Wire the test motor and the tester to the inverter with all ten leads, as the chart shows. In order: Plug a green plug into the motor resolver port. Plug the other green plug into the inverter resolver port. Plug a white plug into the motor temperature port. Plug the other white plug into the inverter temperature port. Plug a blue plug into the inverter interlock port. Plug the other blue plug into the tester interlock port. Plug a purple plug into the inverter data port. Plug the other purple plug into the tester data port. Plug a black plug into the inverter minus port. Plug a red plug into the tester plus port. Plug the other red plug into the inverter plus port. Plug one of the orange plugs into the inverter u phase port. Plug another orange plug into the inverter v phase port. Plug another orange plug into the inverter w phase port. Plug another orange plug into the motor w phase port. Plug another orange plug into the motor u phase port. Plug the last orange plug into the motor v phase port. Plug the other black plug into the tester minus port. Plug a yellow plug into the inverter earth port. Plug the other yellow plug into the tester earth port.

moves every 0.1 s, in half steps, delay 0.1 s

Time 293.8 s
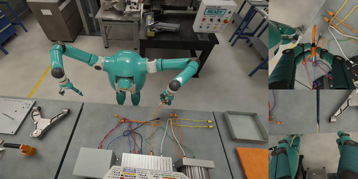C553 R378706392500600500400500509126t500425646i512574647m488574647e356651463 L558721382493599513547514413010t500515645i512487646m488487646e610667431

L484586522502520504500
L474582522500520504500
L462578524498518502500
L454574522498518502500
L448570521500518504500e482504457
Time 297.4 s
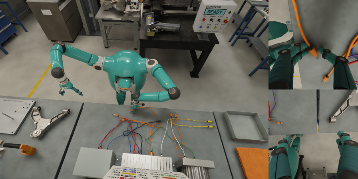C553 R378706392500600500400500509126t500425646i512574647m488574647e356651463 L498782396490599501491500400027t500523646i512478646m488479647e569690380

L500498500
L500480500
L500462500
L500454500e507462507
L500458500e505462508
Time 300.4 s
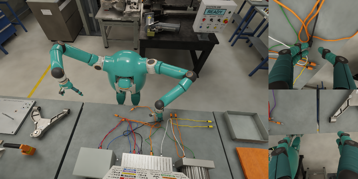C553 R378706392500600500400500509126t500425646i512574647m488574647e356651463 L553766368510599503474500597025t500522646i512479646m488480646e600676406

L539538492500526500500
L520526496
L508514499
L502504500
hold
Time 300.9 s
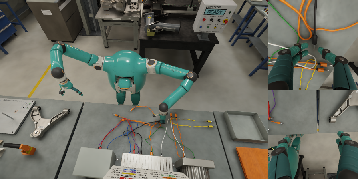C553 R378706392500600500400500509126t500425646i512574647m488574647e356651463 L560774367511599501492499600025t500522646i512479646m488480646e603680409

hold
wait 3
L505516506498496500500
L509530511498494500500
L507534511500496500500
L505528506500498500500
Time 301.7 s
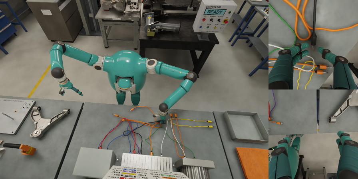C553 R378706392500600500400500509126t500425646i512574647m488574647e356651463 L561778368511599501489500599025t500522646i512479646m488480646e603681409

L500526502
L496520500
L490512499e491500487
L484506497
L480504498
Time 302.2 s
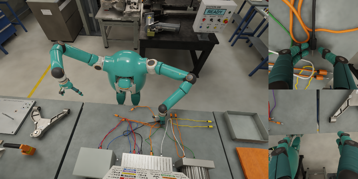C553 R378706392500600500400500509126t500425646i512574647m488574647e356651463 L560783368511599501488500599025t500522646i512480646m488480646e602683407

L478504500
L480502500i500499501
L482502500
Li500499502
Li500498502
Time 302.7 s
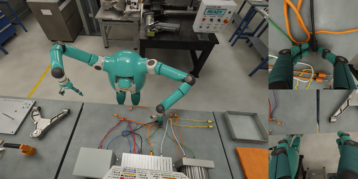C553 R378706392500600500400500509126t500425646i512574647m488574647e356651463 L556783368511599501488501599024t500522646i512481646m488480646e600684404

hold
hold
hold
Li500497501
L498504500t500495500i500505500m500504500
L498506500
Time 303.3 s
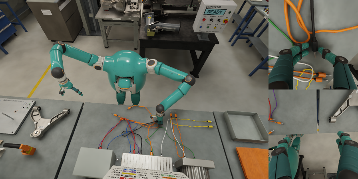C553 R378706392500600500400500509126t500425646i512574647m488574647e356651463 L556783368511599500488501599024t500522646i512481647m488480646e600684404

L498508500t500495500i500505500m500504500
Lt500495500i500505500m500504500
Lt500495500i500500501m500504500
Lt500495500m500504500
Lt500501500m500504501
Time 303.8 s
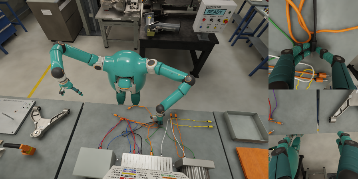C553 R378706392500600500400500509126t500425646i512574647m488574647e356651463 L556783367510599500488501599013t500515646i512484647m488485646e600684404

L498504504m500504501
L498502502t500496498i500503499m500501499
L498498502t500485494i500510496m500507496
L496490502t500478490i500516494m500513493
L494476505t500477488i500519492m500516492
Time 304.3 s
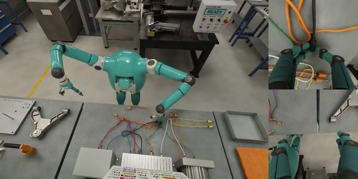C553 R378706392500600500400500509126t500425646i512574647m488574647e356652463 L556783368510599501488501599009t500513645i512483647m488489646e600684404

L491464509500496500500m500514494
L482456518500484500500
L470456523502464500500
L462466527502438500500
L459480530502418500500e487490487
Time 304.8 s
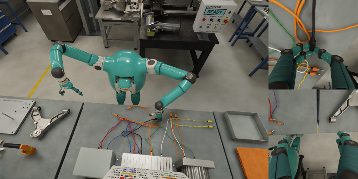C553 R378706392500600500400500509126t500425646i512574647m488574647e356651463 L551773371510599502475500597006t500510644i512483647m488491645e600680406

L459488530500410500500e485492485
L456492528500410500500e485494485
L456496528502410500500
L454498524502410500500t500484491
L452506522500410500500t500490495i500508497m500510496
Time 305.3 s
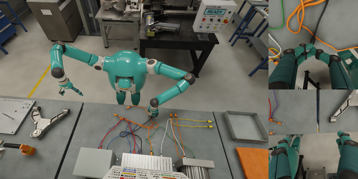C553 R378706392500600500400500509126t500425646i512574647m488574647e356651463 L540769379505599509413500549000t500500640i512494643m488496643e597678402

L451506518500408500500t500509506i500494504m500496503
L451508514502408500500t500506506i500497504m500498503e478504478
L451512510500410500500t500504504i500499503m500500502
L460512506500428498500i500503501m500503501
L480506502500462500500i500505500
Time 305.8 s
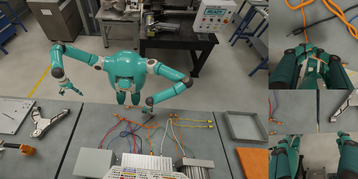C553 R378706392500600500400500509126t500425646i512574647m488574647e356651463 L526771384497599510406500467000t500506645i512491646m488493646e592680397

Lt500494497i500504498m500504498
Lt500485493i500510495m500510495
Lt500480488i500514492m500515492
L508500497500512500500t500487492i500509495m500510495
L520500494500532500500t500503498i500497499m500497498
